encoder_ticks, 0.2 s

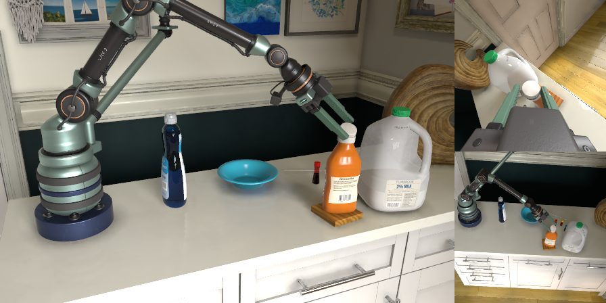R joints -28 30 87 17 38, 563 299 233, 64 34 -69, -1 -90 -44, 44. Camera 706 -647 522, -40 85 -36, 91 42 0
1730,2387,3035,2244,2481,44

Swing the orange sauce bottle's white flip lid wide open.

1729,2385,3034,2252,2592,33
